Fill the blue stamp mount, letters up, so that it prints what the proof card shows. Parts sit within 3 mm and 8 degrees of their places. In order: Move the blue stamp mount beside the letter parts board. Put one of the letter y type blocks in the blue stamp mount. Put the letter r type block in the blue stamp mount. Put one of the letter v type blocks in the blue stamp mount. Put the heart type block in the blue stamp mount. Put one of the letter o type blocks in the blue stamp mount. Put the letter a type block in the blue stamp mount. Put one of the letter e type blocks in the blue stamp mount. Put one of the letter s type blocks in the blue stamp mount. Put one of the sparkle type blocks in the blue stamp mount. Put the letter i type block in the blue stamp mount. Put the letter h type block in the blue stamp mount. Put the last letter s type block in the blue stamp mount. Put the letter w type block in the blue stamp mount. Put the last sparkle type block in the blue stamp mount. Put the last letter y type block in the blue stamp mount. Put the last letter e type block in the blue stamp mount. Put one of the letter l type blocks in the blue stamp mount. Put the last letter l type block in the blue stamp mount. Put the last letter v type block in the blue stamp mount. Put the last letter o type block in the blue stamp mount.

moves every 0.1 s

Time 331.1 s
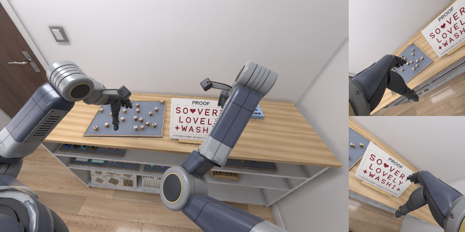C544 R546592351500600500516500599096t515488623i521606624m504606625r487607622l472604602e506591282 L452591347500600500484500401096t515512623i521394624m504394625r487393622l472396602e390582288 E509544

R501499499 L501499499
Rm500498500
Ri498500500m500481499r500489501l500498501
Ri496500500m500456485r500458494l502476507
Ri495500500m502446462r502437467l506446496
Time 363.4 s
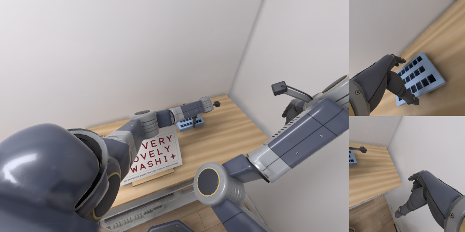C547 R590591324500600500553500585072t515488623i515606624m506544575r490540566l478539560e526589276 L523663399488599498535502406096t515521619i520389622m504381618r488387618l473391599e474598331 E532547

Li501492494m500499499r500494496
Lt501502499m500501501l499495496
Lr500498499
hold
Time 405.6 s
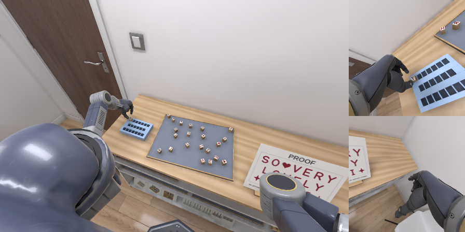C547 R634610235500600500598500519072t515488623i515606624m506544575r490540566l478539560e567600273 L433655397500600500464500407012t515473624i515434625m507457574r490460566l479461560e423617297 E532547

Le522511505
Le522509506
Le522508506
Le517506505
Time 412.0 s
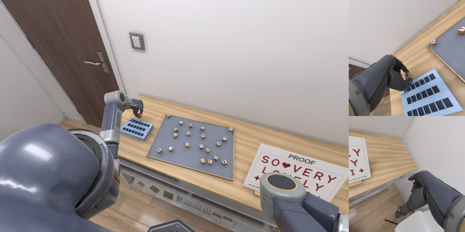C547 R634610235500600500598500519072t515488623i515606624m506544575r490540566l478539560e567600273 L446653395500600500466500406005t515466624i516438625m507455565r490458558l479459552e440625298 E532547

L463504496
L478507498500501501500
L491505499500501501500
L498501498
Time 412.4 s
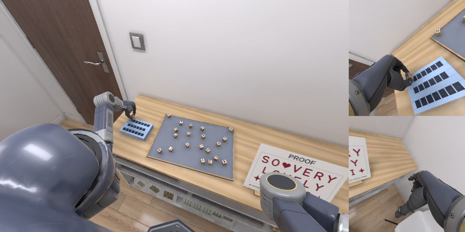C547 R634610235500600500598500519072t515488623i515606624m506544575r490540566l478539560e567600273 L438655394500600500464500407005t515466624i516438625m507455565r490458558l479459552e437624298 E532547

hold
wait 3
L501499499
L502499499
hold
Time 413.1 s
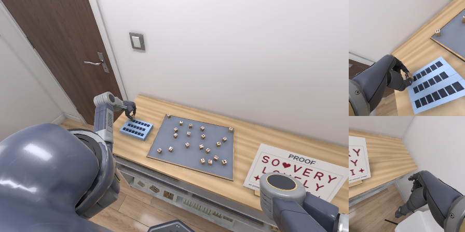C547 R634610235500600500598500519072t515488623i515606624m506544575r490540566l478539560e567600273 L438655394500600500464500407005t515466624i516438625m507455565r490458558l479459552e437624298 E532547

hold
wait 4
L499503499
L499507499500499500500
L499509499
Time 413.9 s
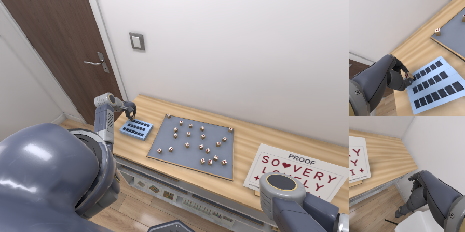C547 R634610235500600500598500519072t515488623i515606624m506544575r490540566l478539560e567600273 L438657394500600500464500407005t515466624i516438625m507455565r490458558l479459552e438624297 E532547

L500509499501499500500
L500508499
L500506499
L500505499500500500500
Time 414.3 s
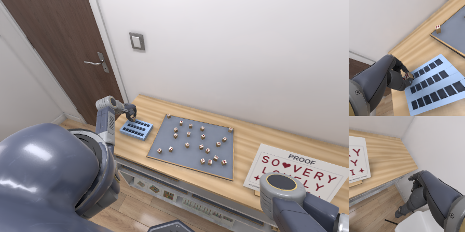C547 R634610235500600500598500519072t515488623i515606624m506544575r490540566l478539560e567600273 L437660394500600501465500406005t515466624i516438625m507455565r490458558l479459552e439625296 E532547

L500505499t502493498m500500499
L500504499
L500502498
hold
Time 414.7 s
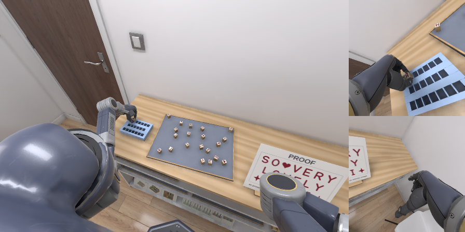C547 R634610235500600500598500519072t515488623i515606624m506544575r490540566l478539560e567600273 L438663394500600500465500406005t516466624i516438625m507455564r490458558l479459552e439625296 E532547

L500499499
hold
hold
Lt500495499i500505499
